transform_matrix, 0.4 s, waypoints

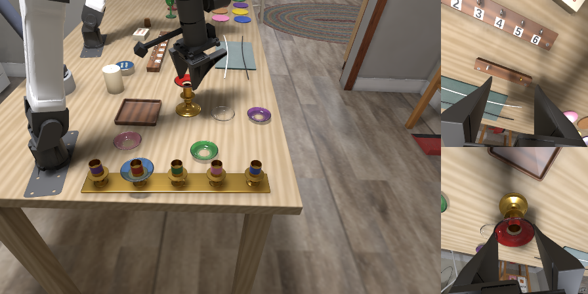R 368 -141 91, 16 7 -99, -45 90 0, 63. L 397 296 113, -2 1 -100, -1 100 1, 75. Camera 325 -802 471, 15 72 -68, 99 -17 4
right matrix: -0.882 -0.445 0.156 0.368 -0.439 0.895 0.074 -0.141 -0.172 -0.003 -0.985 0.091; gripper: 0.063
left matrix: -1.000 -0.013 -0.025 0.397 -0.013 1.000 0.005 0.296 0.025 0.006 -1.000 0.113; gripper: 0.075

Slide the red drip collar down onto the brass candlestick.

right matrix: -0.882 -0.443 0.158 0.368 -0.436 0.897 0.077 -0.139 -0.176 -0.001 -0.984 0.085; gripper: 0.059
